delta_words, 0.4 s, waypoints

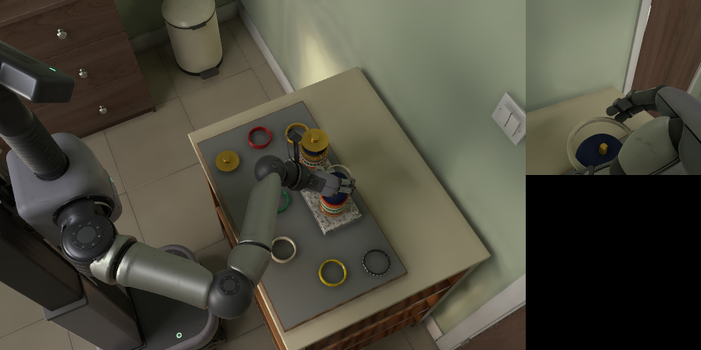R 129 1117 586, 43 74 51, 81 -7 -58, 63, tips 13 0 104, 20 75 106, 6 77 105, -8 35 49. Base. Camera 2117, -4 88 47, 100 5 0

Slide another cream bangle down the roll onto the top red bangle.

R down 45 near 1 cw 1 close 14t499505500i500500500m500495500r500500500 B500500500
